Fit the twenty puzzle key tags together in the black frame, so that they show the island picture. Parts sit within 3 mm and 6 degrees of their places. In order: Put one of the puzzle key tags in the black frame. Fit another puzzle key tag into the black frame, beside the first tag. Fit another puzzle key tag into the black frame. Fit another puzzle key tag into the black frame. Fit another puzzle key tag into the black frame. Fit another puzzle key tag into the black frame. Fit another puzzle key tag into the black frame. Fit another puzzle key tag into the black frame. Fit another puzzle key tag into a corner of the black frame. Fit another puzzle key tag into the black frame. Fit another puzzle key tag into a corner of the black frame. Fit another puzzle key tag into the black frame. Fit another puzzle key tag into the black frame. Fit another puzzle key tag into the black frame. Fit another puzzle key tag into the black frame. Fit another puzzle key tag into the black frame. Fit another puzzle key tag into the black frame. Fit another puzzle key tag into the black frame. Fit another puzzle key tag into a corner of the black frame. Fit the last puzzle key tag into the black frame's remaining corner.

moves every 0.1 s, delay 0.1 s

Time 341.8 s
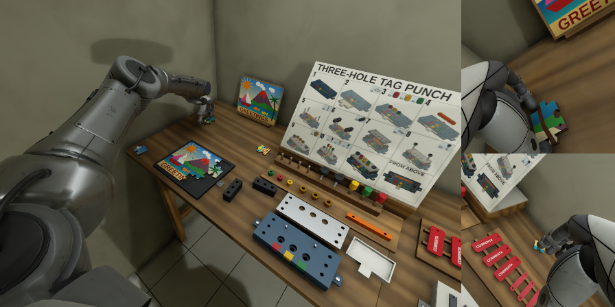C542 R645583271500600500534500594104t509490633i525612635m507613635r489613631e633515162 L474634459500600499452499413030t514482623i516417624m507453580r489457571e445549359 E528542

Lt501495500i500504500
hold
Li500504500
Li501505500
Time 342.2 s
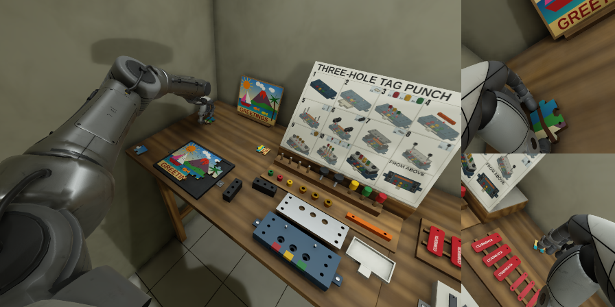C542 R645583271500600500534500594104t509490633i525612635m507613635r489613631e633515162 L474634459500600499451499413026t515479623i517420624m507453580r489457571e445549359 E528542

Li501506500
Lt500497500i500501500
Lt500496499i500503499
Lt501494499i501504498m500500497r500500498
